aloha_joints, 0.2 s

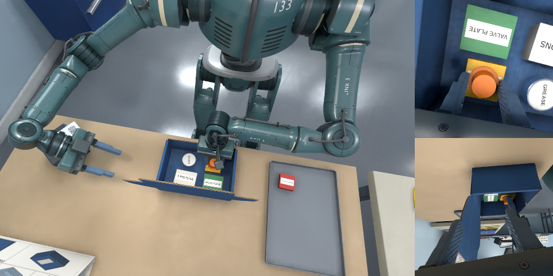R joints 34 55 -23 78 109 -93 89, 465 -322 172, -1 77 -64, -99 -12 -13, 60. L joints 64 10 -95 101 52 -88 95, 369 -36 45, 21 1 -98, 1 -100 -1, 40. Torso joints 417. Base. Camera 599 -21 757, -41 -7 -91, -18 98 1
[1.124, 0.168, -1.660, 1.768, 0.900, -1.531, 1.653, 0.37, 0.596, 0.969, -0.406, 1.368, 1.905, -1.632, 1.545, 0.54, 0.417, 0.000, 0.000, 0.000]

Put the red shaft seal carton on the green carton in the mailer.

[1.154, 0.171, -1.623, 1.825, 0.937, -1.590, 1.673, 0.37, 0.595, 0.969, -0.405, 1.369, 1.905, -1.631, 1.545, 0.54, 0.417, 0.000, 0.000, 0.000]
